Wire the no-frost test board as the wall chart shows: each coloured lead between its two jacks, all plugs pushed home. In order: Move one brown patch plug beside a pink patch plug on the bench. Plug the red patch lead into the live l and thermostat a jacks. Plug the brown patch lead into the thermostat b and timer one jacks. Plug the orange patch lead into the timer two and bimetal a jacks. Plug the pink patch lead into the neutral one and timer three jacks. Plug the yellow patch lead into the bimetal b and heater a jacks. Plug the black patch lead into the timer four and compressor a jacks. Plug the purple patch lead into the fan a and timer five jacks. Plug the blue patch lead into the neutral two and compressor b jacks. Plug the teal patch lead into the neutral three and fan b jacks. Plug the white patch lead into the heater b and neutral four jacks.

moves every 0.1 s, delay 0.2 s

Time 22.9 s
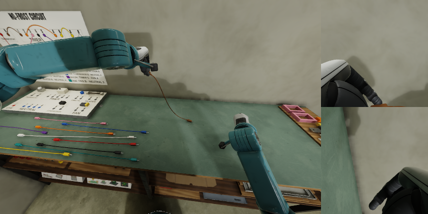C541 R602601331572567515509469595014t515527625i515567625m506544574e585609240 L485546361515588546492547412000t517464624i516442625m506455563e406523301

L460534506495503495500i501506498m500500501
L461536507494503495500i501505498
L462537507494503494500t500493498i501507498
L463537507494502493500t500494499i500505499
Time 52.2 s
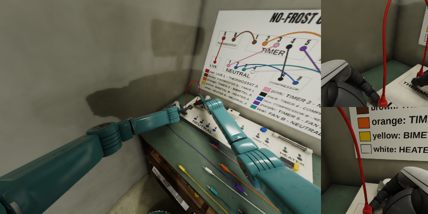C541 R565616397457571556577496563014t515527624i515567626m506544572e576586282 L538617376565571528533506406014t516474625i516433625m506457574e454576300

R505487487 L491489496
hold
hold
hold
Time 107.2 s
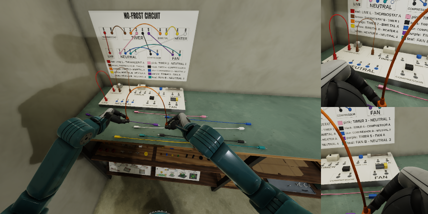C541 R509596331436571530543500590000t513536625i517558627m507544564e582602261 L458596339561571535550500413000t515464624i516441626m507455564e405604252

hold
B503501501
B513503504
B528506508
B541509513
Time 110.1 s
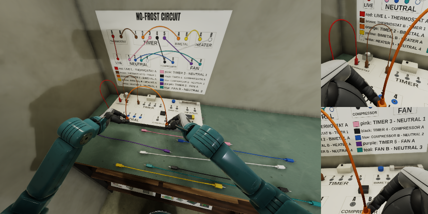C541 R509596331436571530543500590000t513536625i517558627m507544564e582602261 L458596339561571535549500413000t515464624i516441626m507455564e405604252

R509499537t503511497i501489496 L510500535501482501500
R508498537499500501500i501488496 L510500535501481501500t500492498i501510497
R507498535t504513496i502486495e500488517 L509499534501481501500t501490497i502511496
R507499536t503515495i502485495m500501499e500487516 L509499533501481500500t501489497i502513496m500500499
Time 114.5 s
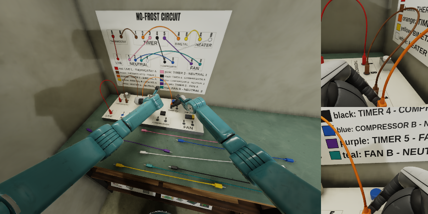C541 R521614388436570530543500590000t513536625i516557627m507544564e571584284 L471614396505570571600502491000t516463624i516442626m507455563e454579299

R500507501500500499500 L501507500m500500499
R500509501 L500509501i506532483
R500510501 L500511501e501498501
R500512500 L500512500e500497502
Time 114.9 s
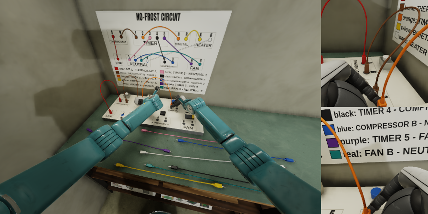C541 R520614388436570530543500590000t512536625i517556626m507545563e570585285 L471615396506570571600501490000t516462624i517442626m506455563e454580299

R500516501 L500515500e501498502
R500519501 L500517501e503499501
L500517501e503500500
R500515501 Le502501500
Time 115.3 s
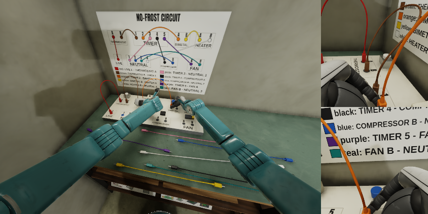C541 R520616389436570531543499590000t513536625i517556626m507545563e570585285 L471617396506569572600501490000t517462624i516442626m507455563e453579300

hold
hold
R500513500
hold
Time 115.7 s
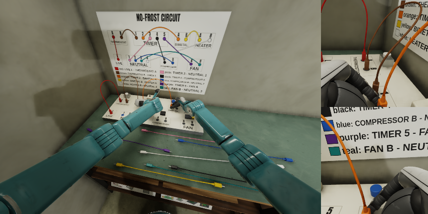C541 R520617389436570531543499590000t514536625i517556626m507545563e569585285 L471618397506569572600501490000t518462624i516442626m507455563e454578300

hold
hold
hold
R500507500499500500500 L500506500499500500500
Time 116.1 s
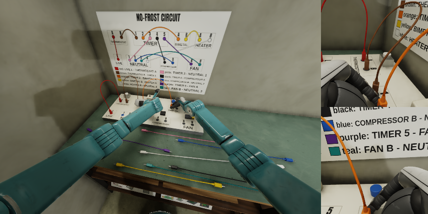C541 R520617389436570531543499590000t514537625i517556627m507545563e569585285 L471618397506569572600501490000t518462624i516442626m507455563e453579300

R500501500500500500500t504527489i504473488 L500501500500500500500t501477490i504525489
R500500500t501510497i501490497 L500500500t500492497i501509497
Rt500499500i500501500 Lt501500500i500499500
Lt500501500i499499500
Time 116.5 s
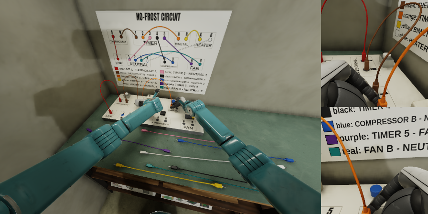C541 R520616388435570531543499590000t514536625i517557627m507545563e570586284 L471617396506569573600502490000t517462624i517442626m507455563e453579299

Rt500498500i500501500 Lt501501500i500498500
Rt500498500i500501500 Lt501502500
Rt501495499i500505499m500500502 Lt500506499i500495499m500500502
Rt501491499i499510498m500501504 Lt498510500i499493499
Rt501493499m500499505 Lt498508500i499495499m500501507
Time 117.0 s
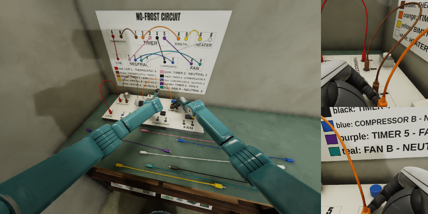C541 R521617388436570531543499590004t513534625i516559627m507545563e570586283 L471618395506569572600501490003t518465624i516439626m507455563e452579299

Rt501496500i499505499m500498507 Lt498504501m500501504
Ri499500500 Lm500503505
Rm500498504 Lt499500500m500501504
Rm499500502
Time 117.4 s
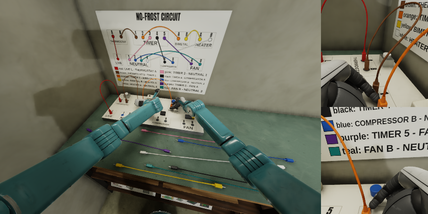C541 R521617388436570531543499590015t514526624i516568625m507544569e570586283 L471618395506569572600501490013t516473624i515433625m507456568e452579299

Rm499500502
Lm499499502
Rm500501502
hold
Lm500499501
hold
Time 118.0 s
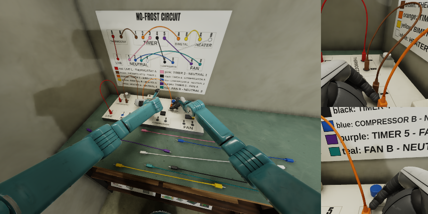C541 R520617388436570531543499590014t515526625i515567625m506544574e570586283 L471618395506569572600501490013t515473624i515433625m506457573e452579299

Le504505497
Lm500500501e507508494
Le509508493
Le509506494
hold
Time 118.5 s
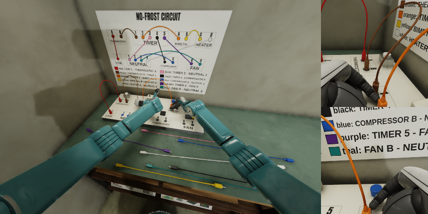C541 R520616388436570531543499590014t515526625i515567625m506544574e570586283 L471617395506569572599501490014t515473624i515433625m506456574e454581298

hold
hold
R504493498 L499493495
R509486495 L498486489e484508498
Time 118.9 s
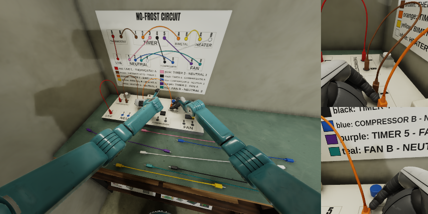C541 R521616388436570531543499590014t515526625i515567625m506544574e570586283 L471618395506569572600501490013t515473624i515433625m506457574e456582296

R510483490 L498482484e481510497
R507483486 L497482481499500499500
R502482482499500499500 L496481479498501499500
R498481478 L495480476497503499500
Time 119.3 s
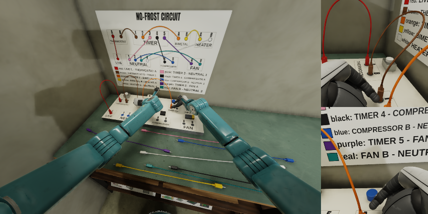C541 R523613386436570531543499590014t515526625i515567625m506544574e574587282 L470614393506569572600501490013t515473624i515433625m506457574e451585295

R496481474e513505491 L493479474498509500500
R495480472499500500500e513505491 L492479473499515500500
R494482470e511505490 L491481471500518500500
R494483469 L491484470500518500500
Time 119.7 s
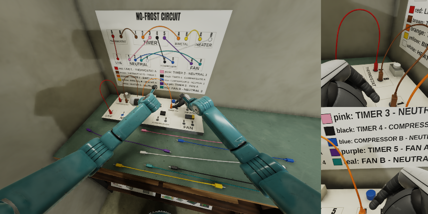C541 R523604377436571531543499590014t515526625i515567625m506544574e579589278 L468604382511571570599500484013t515473624i515433625m506457574e442591291

R494487468 L491487469500519500500
R494491467 L492492468500519500500
R493496465 L491496466500519500500
R493499464 L491499466500519500500
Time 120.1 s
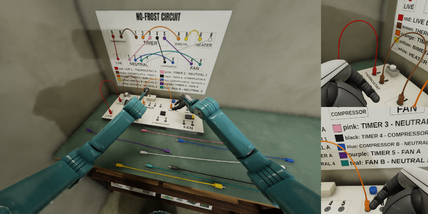C541 R521597364436571531543500590014t515526625i515567625m506544574e583592274 L465597369529570565591500460013t515473624i515433625m506457574e426596284

R493501464e506510484 L491500465500519500500
R493501464e506509485 L491500465499518500500
R492501464e504509485 L491500466499518500500
R493500464 L491501466500519500500
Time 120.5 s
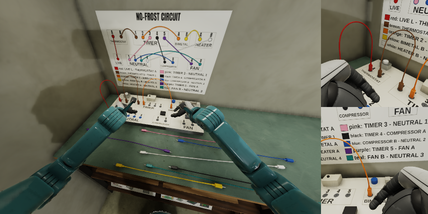C541 R519596351436571531543500590014t515526625i515567625m506544574e585597267 L463596357543570556579500439013t515473624i515433625m506457574e410598272

R493500464 L491501466500519500500
R496500465499500499500 L494500469499518501500
R515500473497499494500 L507499481499514506500
R537500482495499489500e530488495 L521499495499510512500
